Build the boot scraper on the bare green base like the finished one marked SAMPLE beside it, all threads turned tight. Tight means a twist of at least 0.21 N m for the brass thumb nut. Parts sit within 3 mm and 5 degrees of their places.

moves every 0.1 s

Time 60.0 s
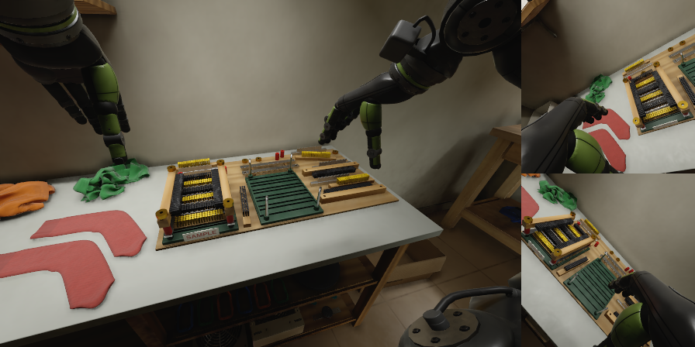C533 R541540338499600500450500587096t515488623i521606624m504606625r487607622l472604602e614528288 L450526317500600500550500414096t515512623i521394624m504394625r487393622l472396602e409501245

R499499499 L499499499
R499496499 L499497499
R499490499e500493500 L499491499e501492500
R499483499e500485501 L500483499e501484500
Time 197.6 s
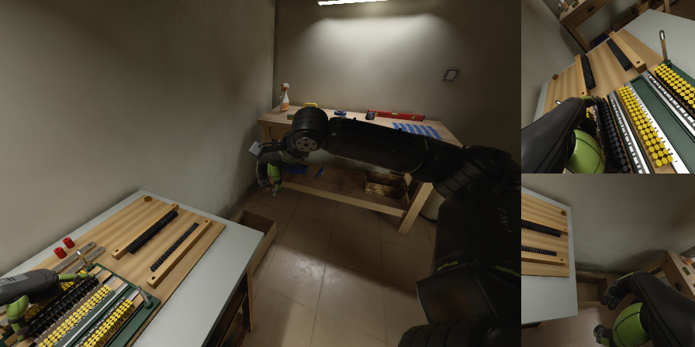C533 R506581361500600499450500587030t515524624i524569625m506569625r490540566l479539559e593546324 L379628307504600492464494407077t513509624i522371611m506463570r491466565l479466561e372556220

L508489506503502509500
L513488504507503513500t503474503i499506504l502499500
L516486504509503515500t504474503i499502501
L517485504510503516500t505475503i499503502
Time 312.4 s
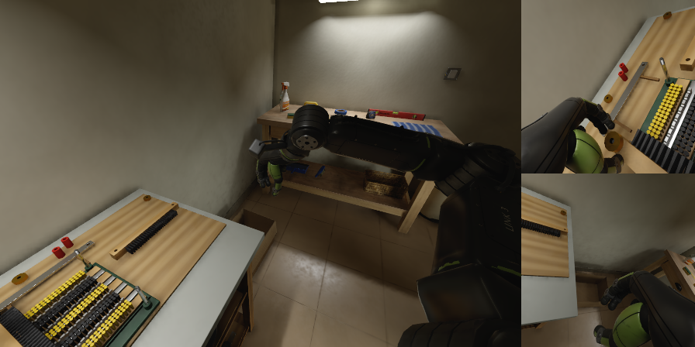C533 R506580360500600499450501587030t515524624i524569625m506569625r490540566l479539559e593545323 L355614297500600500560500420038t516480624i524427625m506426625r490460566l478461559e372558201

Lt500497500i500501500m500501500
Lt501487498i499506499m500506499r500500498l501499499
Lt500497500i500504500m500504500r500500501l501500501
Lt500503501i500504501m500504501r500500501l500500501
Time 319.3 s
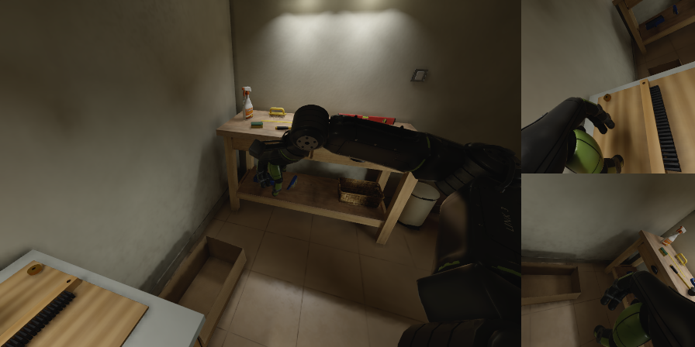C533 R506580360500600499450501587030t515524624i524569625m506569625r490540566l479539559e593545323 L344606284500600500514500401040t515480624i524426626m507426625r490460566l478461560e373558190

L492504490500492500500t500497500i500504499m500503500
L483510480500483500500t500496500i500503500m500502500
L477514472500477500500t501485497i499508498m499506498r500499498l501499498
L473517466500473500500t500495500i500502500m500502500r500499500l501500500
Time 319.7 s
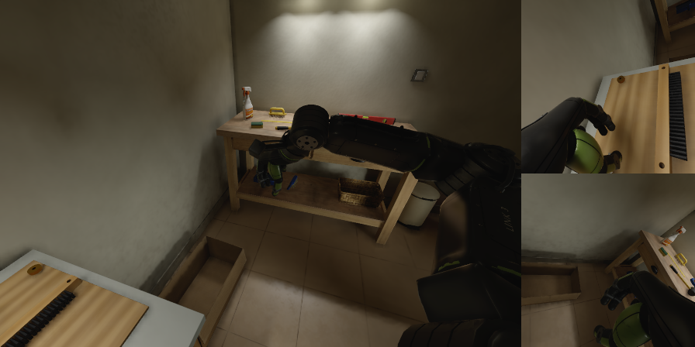C533 R506580360500600499450501587030t515524624i524569625m506569625r490540566l479539559e593545323 L336611275500600499540499409026t515471623i523432624m506430624r490459565l479461559e374558184

L471519464500471500500t501487497i499507499m500507499r500500498l500499498
L470521465500471500500t499507501i501498501m500499501r500500501l500500501
L471523467500472500500m500498501
L472527467500472501500t499509502r500500502
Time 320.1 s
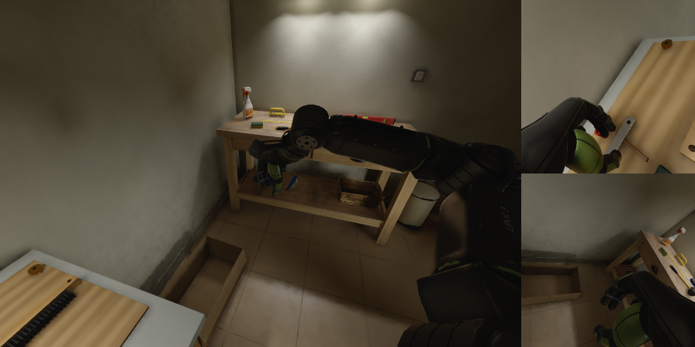C533 R506580360500600499450501587030t515524624i524569625m506569625r490540566l479539559e593545323 L322621260500600500576500435029t515475624i524431625m506430625r490459565l479461560e376559178

L472528467500472501500
L474527468500474500500
L478522474500478500500
L484516481500483500500
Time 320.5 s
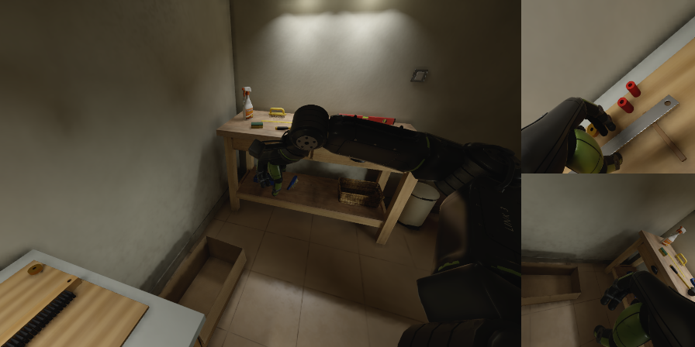C533 R506580360500600499450501587030t515524624i524569625m506569625r490540566l479539559e593545323 L312632248500600500593500463032t514477624i524430625m506430625r490460566l479461560e377560178

L492508490499491500500
L499501497
L502498499500500501500
hold
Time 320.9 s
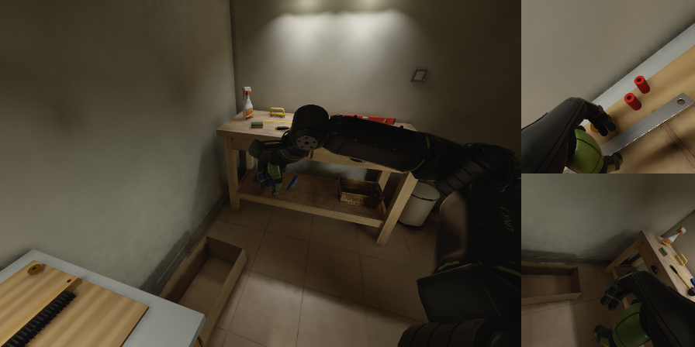C533 R506580360500600499450501587030t515524624i524569625m506569625r490540566l479539559e593545323 L310634245500600500596500471032t514477624i524430625m506430625r490460566l479461560e376561179

hold
hold
hold
L501499501
L502498502
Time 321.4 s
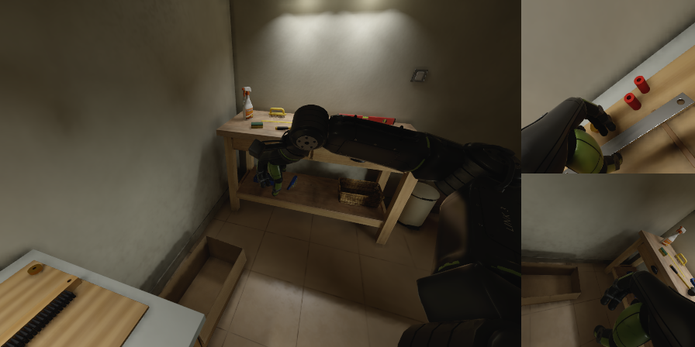C533 R506580360500600499450501587030t515524624i524569625m506569625r490540566l479539559e593545323 L310634245500600500596500470032t514477624i524430625m506430625r490460566l479461560e376561179

L502498501
hold
hold
L501507500
L500514500499500500500
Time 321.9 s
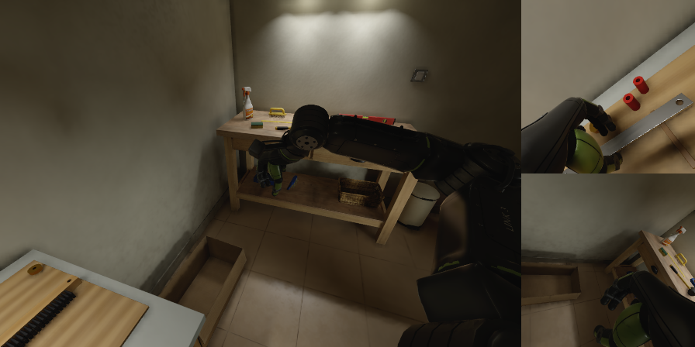C533 R506580360500600499450501587030t515524624i524569625m506569625r490540566l479539559e593545323 L310635246500600500596500470032t514477624i524430625m506430625r490460566l479461560e376561180

L500511500
hold
hold
hold
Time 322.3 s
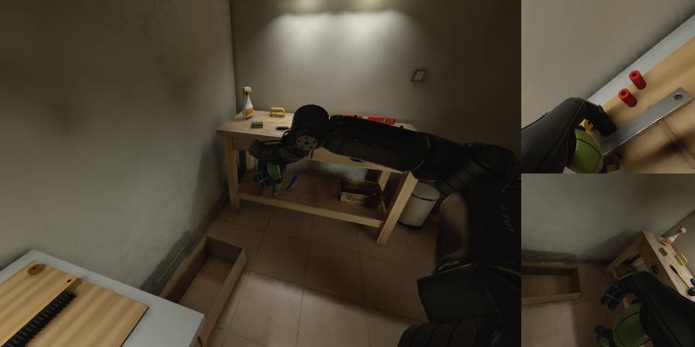C533 R506580360500600499450501587030t515524624i524569625m506569625r490540566l479539559e593545323 L310638246500600499595500470032t514477624i524430625m506430625r490460566l479461560e376562181

hold
Lt501494500i500505500m500505500
hold
Lt500494500i500505500m500505500
Lt500495500i500505500m500505500
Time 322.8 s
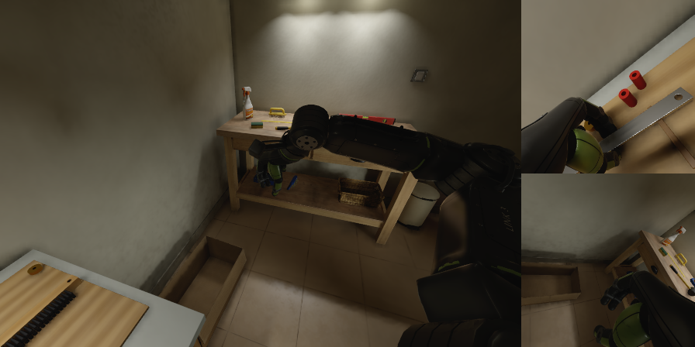C533 R506580360500600499450501587030t515524624i524569625m506569625r490540566l479539559e593545323 L310638246500600499595500470022t515471624i524435625m506434625r490460566l479461560e376562181

Lt500501500i500505500m500505500
Li500501500m500505500
Lt501487496i499506498m500505497r500500499l500500499
Lt503472490i498510496m499509495r500500497l500500497
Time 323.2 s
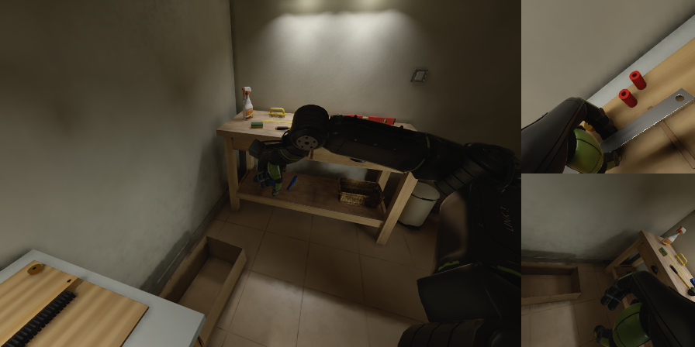C533 R506580360500600499450501587030t515524624i524569625m506569625r490540566l479539559e593545323 L310638246500600499595500470019t515472625i524438625m506438625r490460566l479461560e376562181

L502496499t504464485i497515494m499513493l501500497
L504481500500502500500i497516494r500500497
L507464500500505500500t504468486m499515493r500500497l501499498
L515456499501511500500l500500498
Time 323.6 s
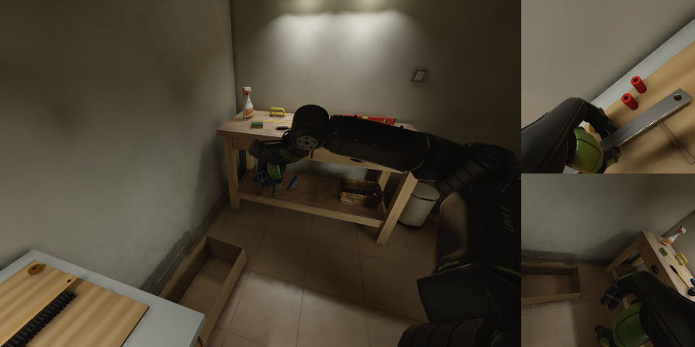C533 R507580360500600499450501587030t515524624i524569625m506569625r490540566l479539559e594545323 L312631246500600498594500467016t515468624i523437625m506438625r490460562l479460556e377560178

L522456499501516500500r500500497l500500498
L525457499500518500500t503469486r500500497l500500498
L526460500500519500500
L525469500500519500500r500499497l500499498
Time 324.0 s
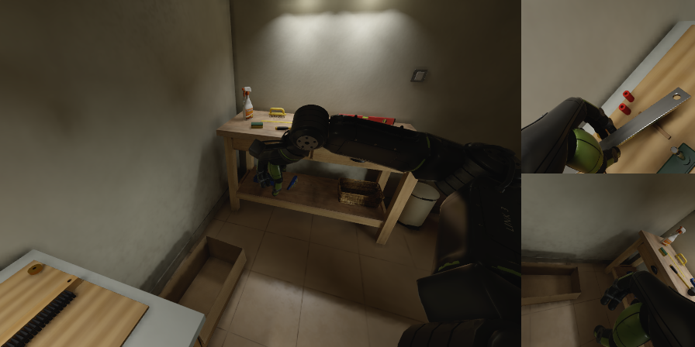C533 R506580360500600499450501587030t515524624i524569625m506569625r490540566l479539559e593545323 L321614246500600499583500444016t515468624i523437625m505437625r491460559l479460554e381556168

L525477500500519500500
L525487500500519500500e508500486
Re499502501 L525493500501519500500r499499499l500499499e508502488
L526496499501519500500
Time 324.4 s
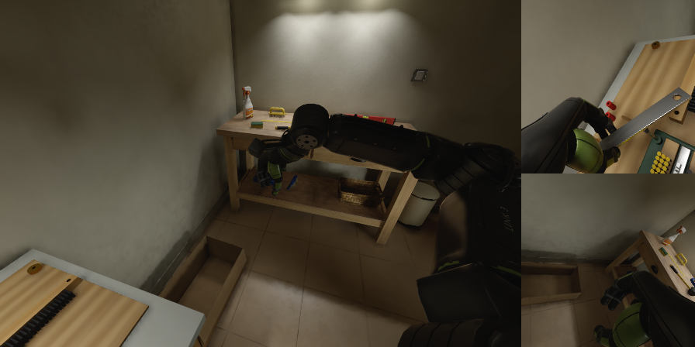C533 R506580360500600499450501587030t515524624i524569625m506569625r490540566l479539559e593545323 L332607246499600499563500422016t515468624i523437625m505437625r490459557l478459552e385555161

L526496499500519500500
L525498499500519500500r500499499l500499499
L525497500500519500500
L526498499500518500500
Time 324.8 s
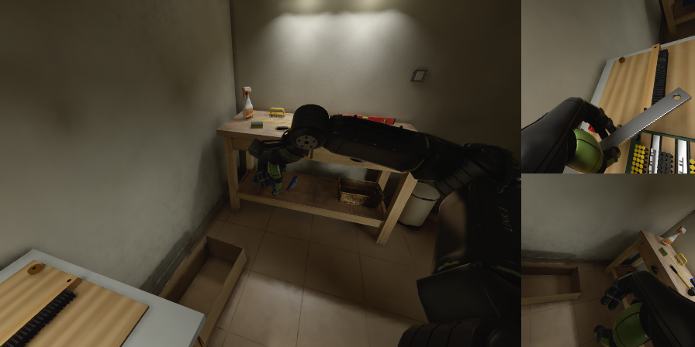C533 R506580361500600499450501587030t515524624i524569625m506569625r490540566l479539559e593545323 L343607246499600499538500407016t515468624i523437625m505437625r490458556l478458551e388555158

L526497499500518500500
L525497499500519500500
L525497499500519500500
L525497500500518499500
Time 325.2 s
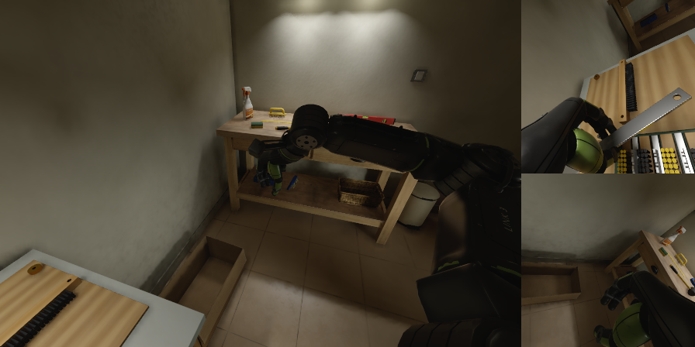C533 R506580361500600499450501587030t515524624i524569625m506569625r490540566l479539559e593545323 L353607246498600500510500401016t515468624i523437625m505437625r490457556l478458551e389555156

L525497500500518499500
L526499499500519500500
L525501499500519500500
L521503499500516500500t502469487i498517493r500499500
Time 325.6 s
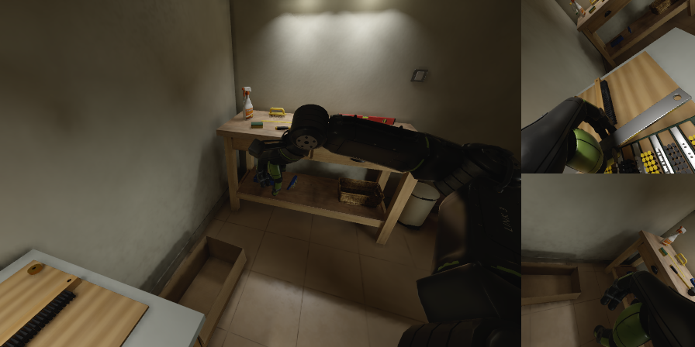C533 R506580361500600499450501587030t515524624i524569625m506569625r490540566l479539559e593545323 L364607246499600500482500402016t515468624i523437625m505437625r490457556l478458551e389555155

L517504500500512500500
L510503500500507500500
L504500499
hold
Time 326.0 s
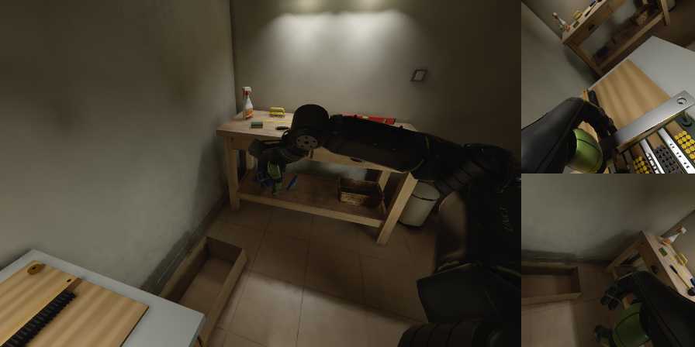C533 R506580361500600499450501587030t515524624i524569625m506569625r490540566l479539559e593545323 L369609246499600500470500405016t513469624i524439625m505437625r490457556l478458551e389555156

hold
L501500500500497500500e500503498
L502503500500495500500e501503497
L502505500500495501500t505468486i497515494
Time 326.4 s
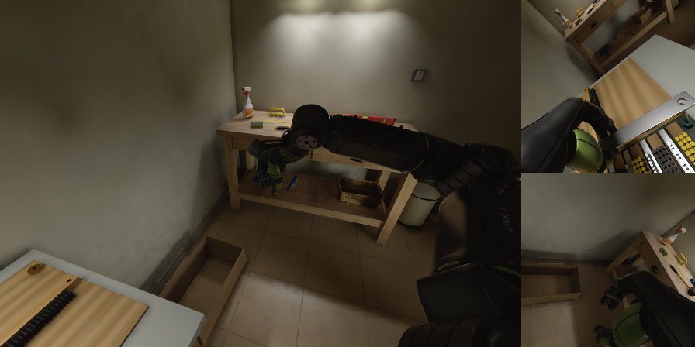C533 R506580361500600499450501587030t515524624i524569625m506569625r490540566l479539559e593545323 L369610246499600500473500404016t513469624i524439625m505437625r490457556l478458551e390556155

L502506500
L501504499500498500500
L501500499500499500500
hold
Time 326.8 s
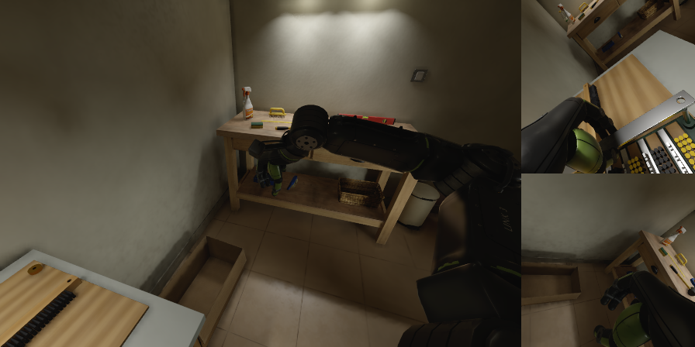C533 R506580361500600499450501587030t515524624i524569625m506569625r490540566l479539559e593545323 L369613246498600500477499403016t513469624i524438625m505437625r490457556l478458551e390556155

hold
L501498500499501501500
L501498501499502501500
hold
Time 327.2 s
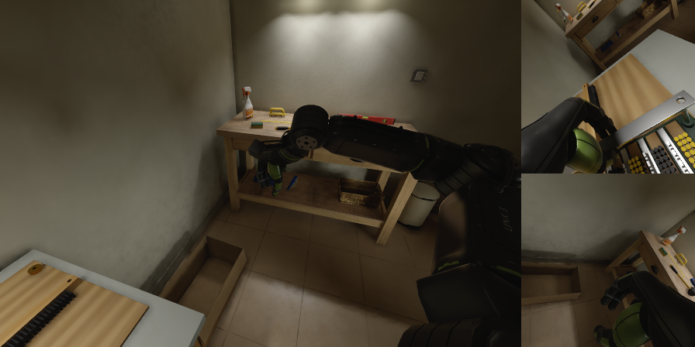C533 R506580361500600499450501587030t515524624i524569625m506569625r490540566l479539559e593545323 L369613246498600499475498403016t513469624i524438625m505437625r490457556l478458551e389556156

L501498500500501500500
hold
hold
L502498499
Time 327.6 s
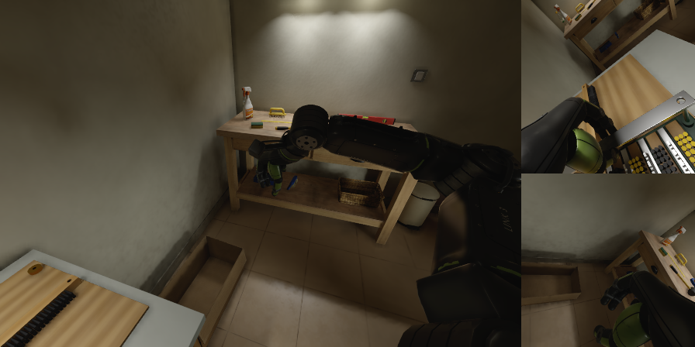C533 R506580361500600499450501587030t515524624i524569625m506569625r490540566l479539559e593545323 L369613246498600499475498403016t513469624i524438625m505437625r490457556l478458551e389556156

L502498499499500500500t506468486
L501500499
L501502499
L502502500
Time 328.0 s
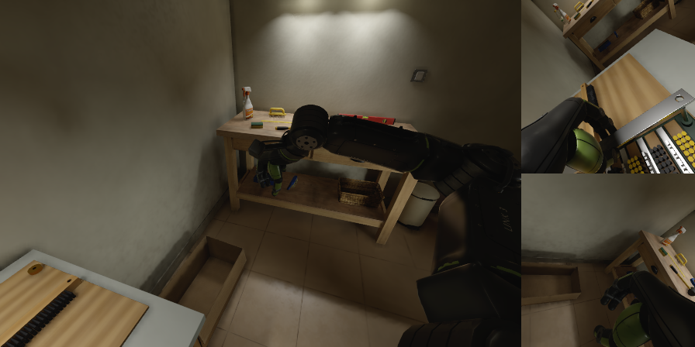C533 R506580361500600499450501587030t515524624i524569625m506569625r490540566l479539559e593545323 L369614246498600498475497403016t514469624i524438625m505438625r490457556l478458551e389556156

L502501501
L501501499
L500501497
L500502498
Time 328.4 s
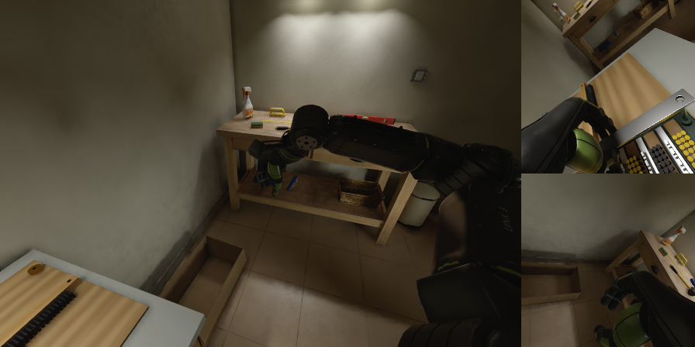C533 R506580361500600499450501587030t515524624i524569625m506569625r490540566l479539559e593545323 L369615246498600498474497403016t514469624i524438625m505437625r490457556l478458551e389556156

L501502500
hold
hold
hold
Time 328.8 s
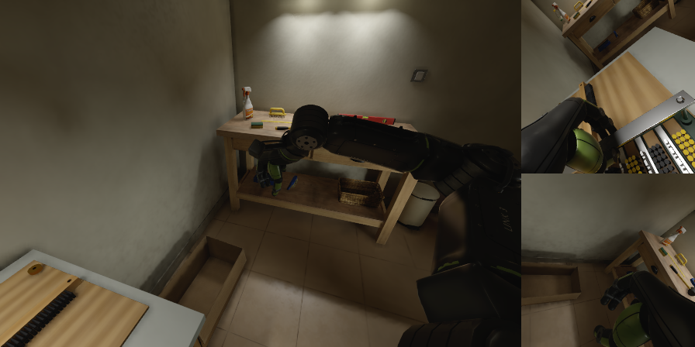C533 R506580361500600499450501587030t515524624i524569625m506569625r490540566l479539559e593545323 L369616246498600498474497403016t514469624i524438625m505437625r490457556l478458551e389556156

L501506499
L501514499500500499500
L500517500500501498500
L501517500
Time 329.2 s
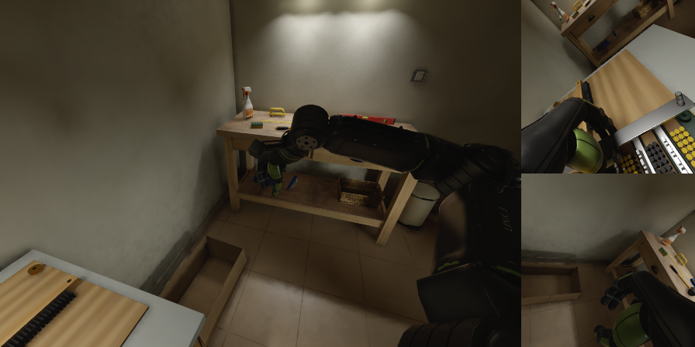C533 R506580361500600499450501587030t515524624i524569625m506569625r490540566l479539559e593545323 L369621246499600498474498404016t514469624i524438625m505438625r490457556l478458551e388556157

L501514499500500499500
L501508499
hold
L501499499
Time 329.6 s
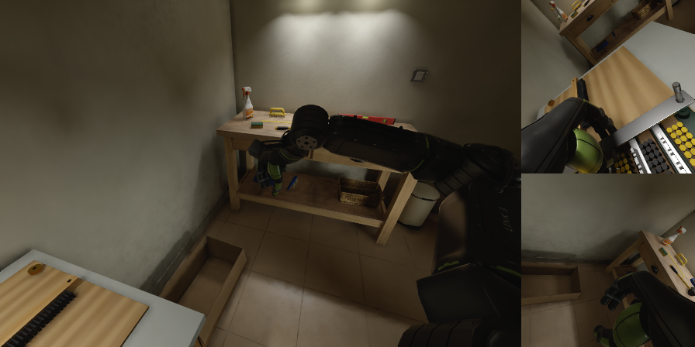C533 R506580361500600499450501587030t515524624i524569625m506569625r490540566l479539559e593545323 L369626246501600498473498404016t514469624i524438625m505437625r490457556l478458551e387556159

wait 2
L501500500t503483495i499508498m500508497
Lt500501500i500501500m500501500
Lt500502500i500498500m500498500
Lt500504500i500496500m500496500
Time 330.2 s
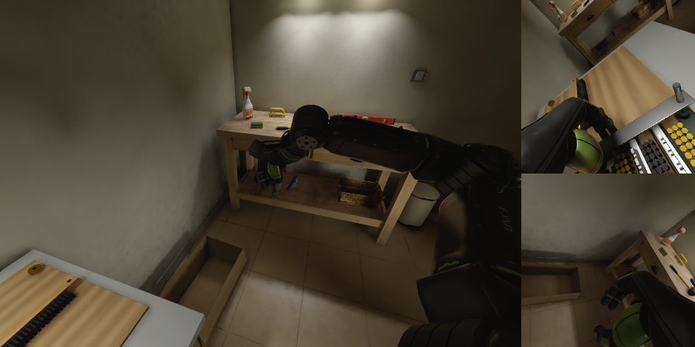C533 R506580361500600499450501587030t515524624i524569625m506569625r490540566l479539559e593545323 L369626246500600498473498404019t514470624i524437625m505436626r490457556l478458551e387556159

Lt500507500i500494500m500494500r500501502l500501501
L499498499500499500500t501507500m500496500r500504504l501502505
L493485501500495500500t501507500m501498500r500501505l500501503
L484471504501489500500t501502500r500501503l501502505
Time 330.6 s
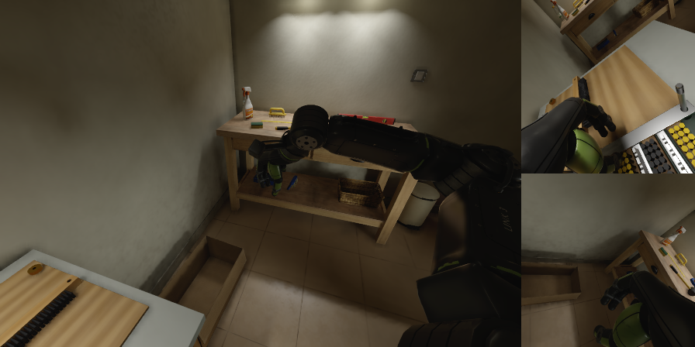C533 R506580361500600499450501587030t515524624i524569625m506569625r490540566l479539559e593545323 L368624246500600497477498403031t515477624i524431625m506431625r490460560l478459554e387556158

L470468508500480500500t500499500r500499504l500500503
L458471512500471500500l500500502
L452475514500467500500r500499503l500500502
L451481514500466501500r500500502
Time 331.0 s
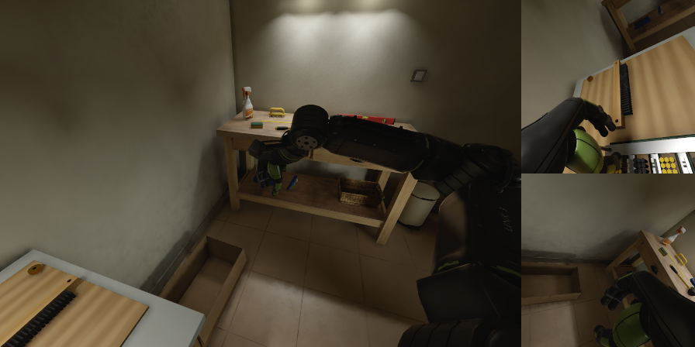C533 R506580361500600499450501587030t515524624i524569625m506569625r490540566l479539559e593545324 L350611251502600498516498401031t515476624i524431625m506431625r490459564l478460557e385556161

L451493514500466501500
L452506514500467501500r500501501l501500501
L451518515500466501500r500501501
L451528515499466501500l500501501
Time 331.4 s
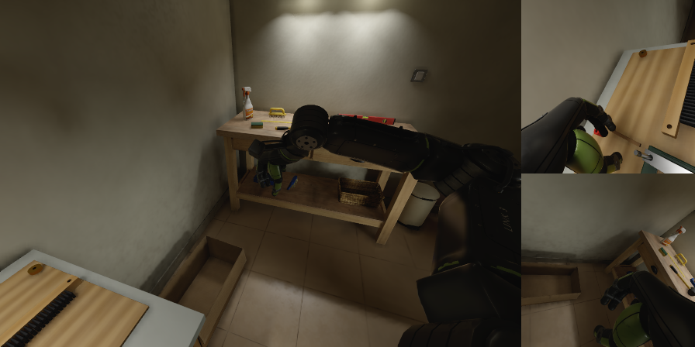C533 R506580361500600499450501587030t515524624i524569625m506569625r490540566l479539559e593545323 L328613257502600499563498422031t515476624i524431625m506431625r490459565l479460559e379557173

L452533514499467501500l500501501e483508543
L453533513499468502500e487508546
L460526511500472502500
L470521508500478501500
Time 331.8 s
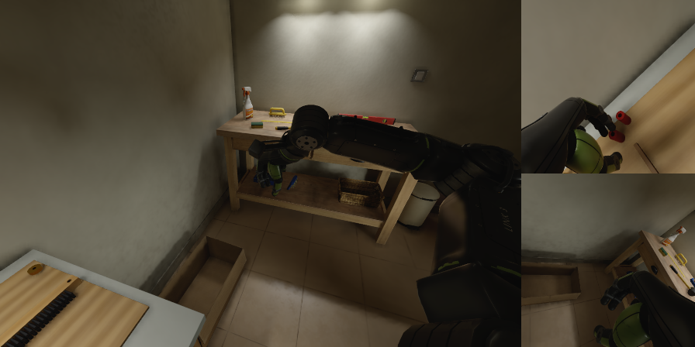C533 R506580360500600499450501587030t515524624i524569625m506569625r490540566l479539559e593545323 L308626263502600499591498460031t515476624i524431625m506431625r490460566l479461560e373561192

L484511504499488501500
hold
hold
L502499499500500501500
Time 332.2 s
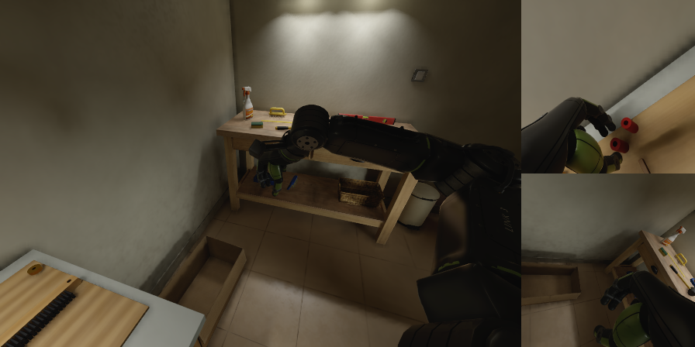C533 R507580360500600499450501587030t515524624i524569625m506569625r490540566l479539559e593545323 L304629264502600499595498470031t515476624i524431625m506431625r490460566l479461560e372563198

hold
hold
L500505499500500501500
L500510498501500501500
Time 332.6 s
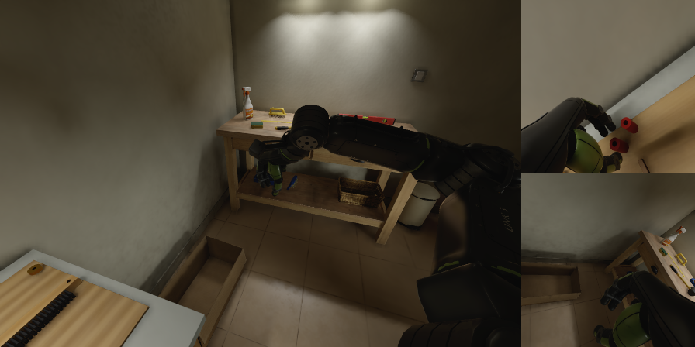C533 R506580360500600499450501587030t515524624i524569625m506569625r490540566l479539559e593545323 L304631264501600499595499470031t515476624i524431625m506431625r490460566l479461560e372563198

L501511499
L501510499
L501505500
hold
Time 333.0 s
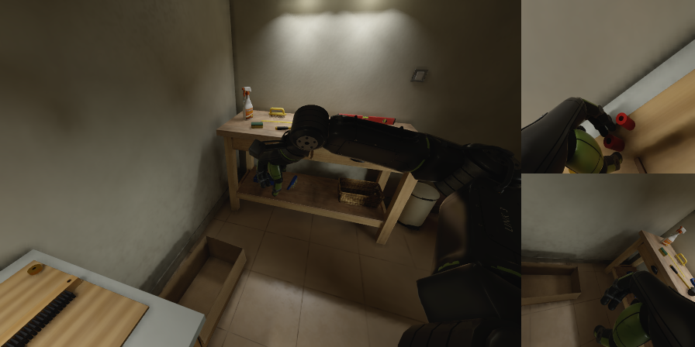C533 R506580360500600499450501587030t515524624i524569625m506569625r490540566l479539559e593545323 L303635264500600500595500470031t515476624i524431625m506431625r490460566l479461560e372565198

hold
hold
Lt500496500i500505500m500505500
hold
Li500505500m500505500
